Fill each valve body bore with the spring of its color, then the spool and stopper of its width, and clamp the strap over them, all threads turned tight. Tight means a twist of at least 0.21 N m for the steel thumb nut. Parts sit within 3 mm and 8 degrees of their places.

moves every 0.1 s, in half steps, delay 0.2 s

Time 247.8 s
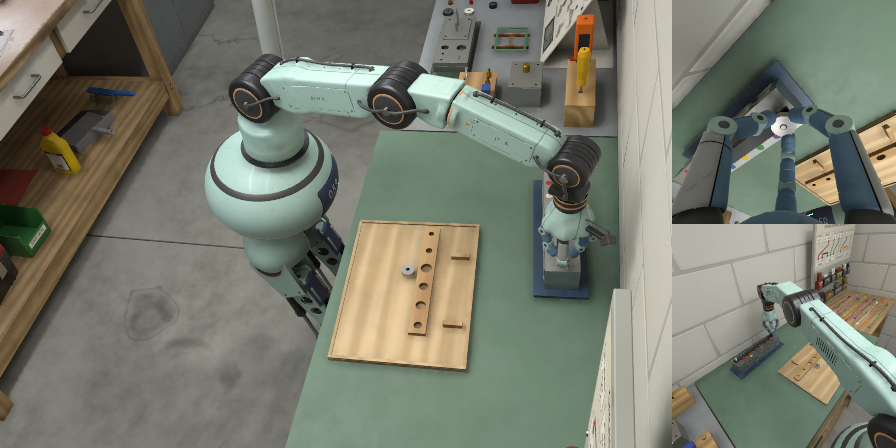C547 R567791484500600500401500488023t500481645i517505645m486515646e495718532

R498500501500500500500
Rt501522488i466501481m521467477
hold
R501498502t501523487i471493482
Ri491485493
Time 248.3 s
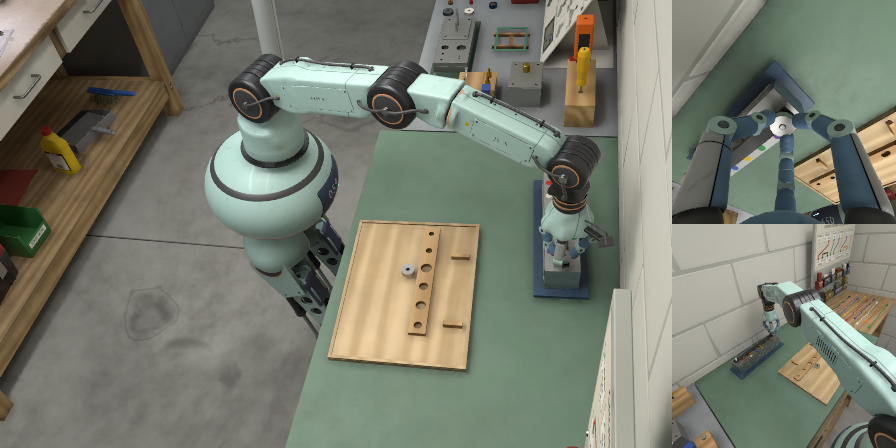C547 R566791484500600501400500490023t500479646i501518640m485512646e495718532

R500500500500500500500t500524486i501483497m526484481
R493504499t500517491i504489501m519505493
Rt500513494i505494502m515507497
Rt500510496i506496504m511508500
Rt500509496i506498504m509509500
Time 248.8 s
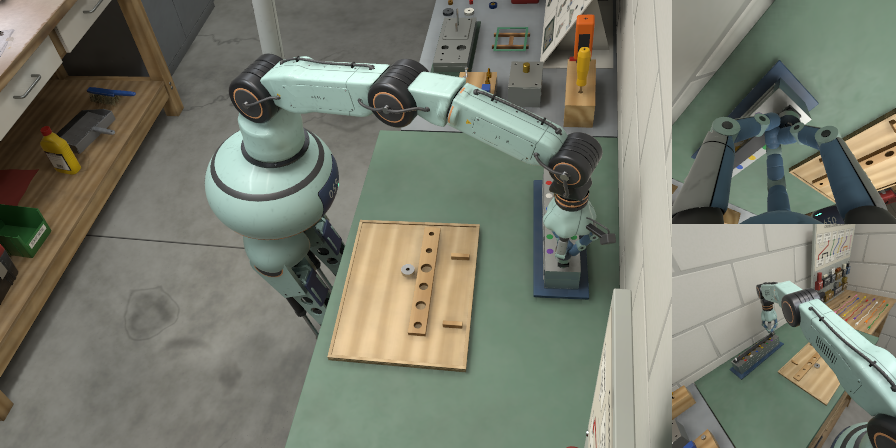C547 R568791485501600501400501491006t500486644i494503635m492491638e495717532

Rt500515495i498495500m515506498
Rt500517493i495495498m515503497
R491506496t500514494i498496500m512505498
R490508494499498503500t500502497i510503504m501511502
R489508492499488503500t500490500i522510507m488518505
